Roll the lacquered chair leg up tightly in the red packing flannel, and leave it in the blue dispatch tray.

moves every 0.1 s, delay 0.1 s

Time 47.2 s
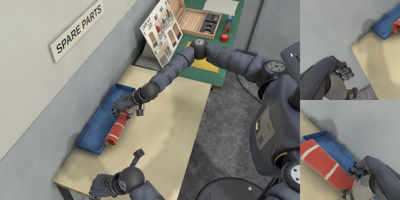C547 R468738445487599505402487517031t516521625i521567626m504565626r487562621l472560609e558678493 L467722345500600500594500466026t515474624i521433626m504433625r488432622l472430609e544685278

R471506511
R477512509500502500500
R482517506500504500500
R485517505500505501500
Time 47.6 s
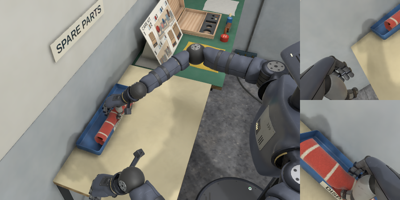C547 R457741449487599505403487519031t515521625i520567626m504565626r487562621l472560609e554680487 L467722345500600500594500466026t515474624i521433626m504433625r488432622l472430609e544685278

R487521506500506500500t501525494
R487512505500507501500
R491506503500506501500r500498500
R496502501t501518496i500492498m500497498r500503500l500505500
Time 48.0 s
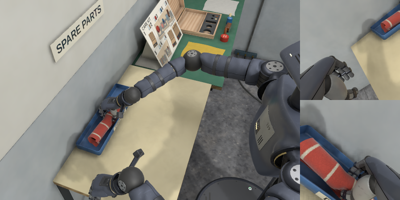C547 R451748451488599506405486528031t516521625i520567626m504565626r487562621l472560609e550684480 L467722345500600500594500466026t515474624i521433626m504433625r488432622l472430609e544685278

R499502500500502500500t500505498i500502499m500506499r500510500l500510501
R500502500t500496499i500509499m500511499r500513500l500514500
R501501500t500494499i500509499m500511499r500512500l500511500
Rt500492500i500508500m500507500l500510499
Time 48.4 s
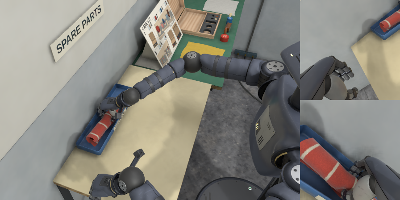C547 R451749451488599506406487531038t515521624i521573625m504573625r487573622l472571610e549685478 L467722345500600500594500466026t515474624i521433626m504433625r488432622l472430609e544685278

R502498499t500497500i500503500l500507499
R502499499
Ri500499500
hold
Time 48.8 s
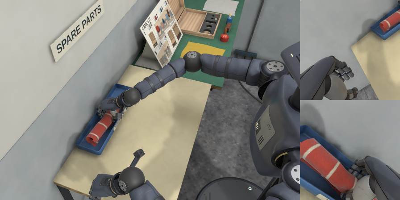C547 R452748451488599506406486530047t515516624i521578625m504578625r487577622l472580609e550685479 L467722345500600500594500466026t515474624i521433626m504433625r488432622l472430609e544685278

hold
R501499500
hold
hold
R500494500
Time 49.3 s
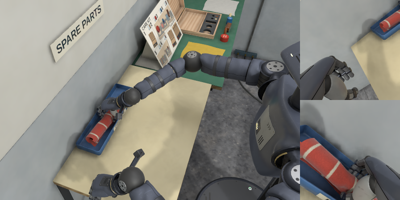C547 R452748451488599506406486530047t515516624i521578625m504578625r487577622l472580609e550685479 L467722345500600500594500466026t515474624i521433626m504433625r488432622l472430609e544685278

R500485500
R500476500
R501471500t500497500i500503500m500502500r500503500l500503500
R505468500t500493500i500507500m500506500r500507500l501505500
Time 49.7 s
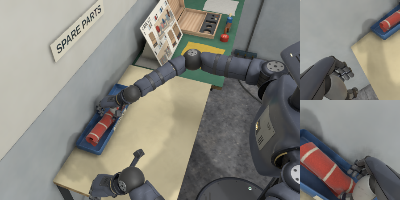C547 R452743451488599506406486531047t515516624i521578625m504578625r487577622l472580609e550682480 L467722345500600500594500466026t515474624i521433626m504433625r488432622l472430609e544685278

R510467500m500506500
R522470500
R535475500l500502500
R543480501
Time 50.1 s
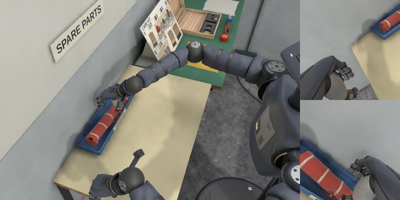C547 R456729450487599506406486530059t515510624i521584625m504584625r487584622l473585609e552675486 L467722345500600500594500466026t515474624i521433626m504433625r488432622l472430609e544685278

R547483501
R548484500
R548485499
R546485499
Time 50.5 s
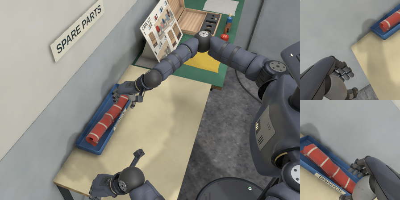C547 R476721450487599506406486531060t515509624i521584625m504584625r487584622l473587609e562670498 L467722345500600500594500466026t515474624i521433626m504433625r488432622l472430609e544685278

R544486500
R535489501
R525493500
R513496500
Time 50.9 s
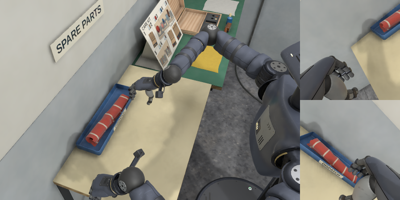C547 R493715450487599506406485530060t515509624i521584625m504584625r487584622l473587609e571667506 L467722345500600500594500466026t515474624i521433626m504433625r488432622l472430609e544685278

hold
R500500500
hold
hold
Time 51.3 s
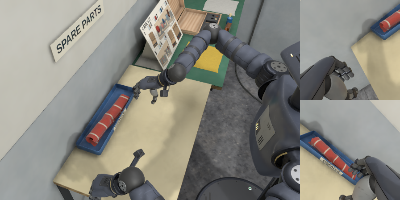C547 R497714450488599506406486530060t515509624i521584625m504584625r487584622l473587609e572667507 L467722345500600500594500466026t515474624i521433626m504433625r488432622l472430609e544685278

hold
hold
hold
hold
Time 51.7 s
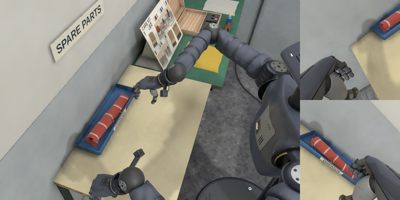C547 R497715450488599506406486530060t515509624i521584625m504584625r487584622l473587609e572667507 L467722345500600500594500466026t515474624i521433626m504433625r488432622l472430609e544685278

hold
hold
hold
hold
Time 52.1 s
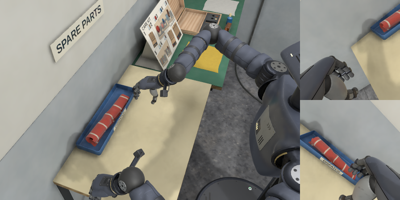C547 R497715450488599506406486530060t515509624i521584625m504584625r487584622l473587609e572667507 L467722345500600500594500466026t515474624i521433626m504433625r488432622l472430609e544685278

done
